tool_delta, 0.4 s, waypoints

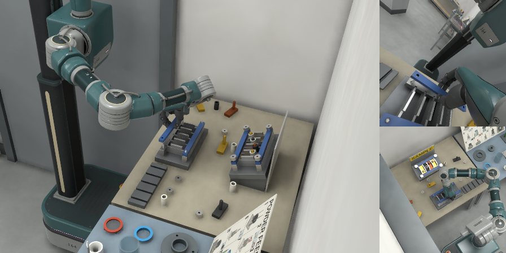R -9 1068 1338, 1 100 7, -91 -2 41, 13, tips 14 34 124, 23 61 125, 6 61 125, -10 43 56, -22 41 51. Base. Camera 1170, 3 63 78, 100 -5 0

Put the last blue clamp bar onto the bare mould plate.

R498504505499500493487t501521492i499490497m499488494r500500500l501499501 B500500500
